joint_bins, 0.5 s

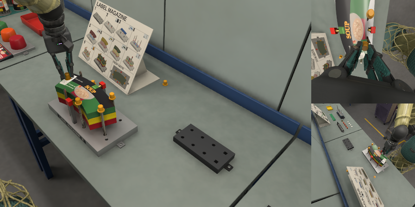R joints 153 24 40 127 -45 -55 -21, 536 -74 226, 1 -1 -100, -99 14 -1, 16. Torso joints 605. Base. Camera 341 -927 784, 42 63 -65, 83 -55 1

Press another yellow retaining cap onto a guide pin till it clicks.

123 125 127 140 117 142 133 18 128 128 128 128
